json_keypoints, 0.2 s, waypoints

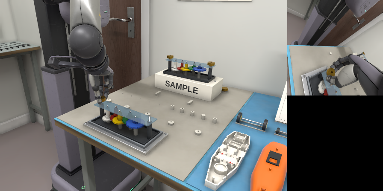R 374 -252 81, -2 1 -100, -45 89 2, 18, tips 13 23 104, 20 55 105, 5 53 106, -8 36 47. Base. Camera 822 -649 342, -55 73 -40, 80 60 0
{"arm": {"points": [376.1, -252.9, 201.2, 382.5, -269.0, 80.9, 365.2, -235.0, 81.5], "thumb": [13.0, 22.9, 104.3], "index": [19.9, 54.5, 105.4], "middle": [4.8, 53.0, 105.6], "ring": [-8.4, 36.1, 46.9]}, "base": [0.0, 0.0, 0.000]}

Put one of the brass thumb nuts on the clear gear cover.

{"arm": {"points": [375.6, -253.2, 199.6, 377.3, -263.5, 79.5, 370.4, -240.7, 79.8], "thumb": [13.1, 34.0, 101.3], "index": [18.9, 49.2, 103.9], "middle": [4.8, 46.2, 103.1], "ring": [-8.4, 35.6, 47.3]}, "base": [-0.2, 0.0, 0.000]}
